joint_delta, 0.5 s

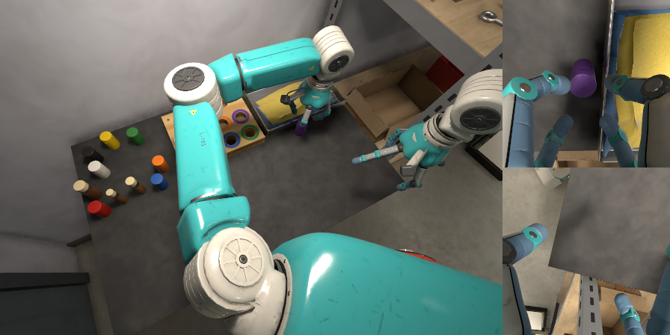R joints 137 26 -115 101 138 -54 55, 370 1 171, 1 0 -100, 95 30 1, 92, tips 0 -53 123, 96 0 108, 0 52 123, -96 0 109. L joints 74 51 -60 94 -96 95 145, 501 217 92, 1 0 -100, 2 100 0, 46, tips 0 32 122, 28 0 122, 0 -28 121, -28 0 122. Torso joints 398. Base. Camera 53 261 642, 40 9 -91, 30 -95 4

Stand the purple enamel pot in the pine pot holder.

R500500500500500500500501t500500500i500500500m500500500r499500499 L498496500501503500505509t500503501i506500501m500494501r494500501 B500500500
